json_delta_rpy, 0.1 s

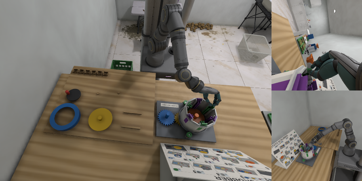R 499 278 1011, 54 39 -75, -1 89 46, 2, tips 12 29 104, 21 44 106, 5 42 104. Base. Camera 830 -87 1621, -53 -4 -85, -8 100 0

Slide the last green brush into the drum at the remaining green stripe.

{"arm": {"grip": 0.23, "index": {"index_x": -0.6, "index_y": 1.9, "index_z": 0.0}, "middle": {"middle_x": 0.0, "middle_y": 2.0, "middle_z": 0.0}}}
